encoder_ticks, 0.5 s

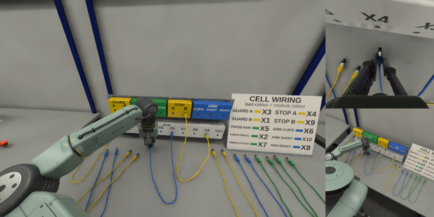R joints -77 98 71 118 -98 -96 -52, 657 125 49, 18 3 -98, 15 -99 0, 14. Torso joints 572. Base. Camera 247 11 481, 88 10 -46, 12 -99 0
1173,3167,2859,3390,932,956,1459,14,572,0,0,2048

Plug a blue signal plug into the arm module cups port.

1208,3272,2735,3255,811,858,1514,0,572,0,0,2048
